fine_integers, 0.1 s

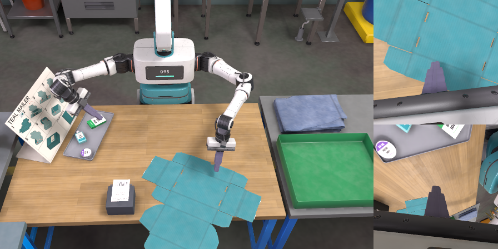R 417 -327 190, -6 55 -83, -81 46 36, 0. L 653 239 60, 29 -10 -95, 0 -99 11, 0. Base. Camera 1663 7 1491, -67 5 -74, 5 100 2
41662,-32741,18979,-13052,24949,7978,0,65301,23930,5975,30038,280,4455,0,0,0,0

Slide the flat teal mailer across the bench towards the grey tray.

44083,-28094,17345,-16923,24050,7036,0,65300,23953,6022,30026,277,4454,44,6,3,5
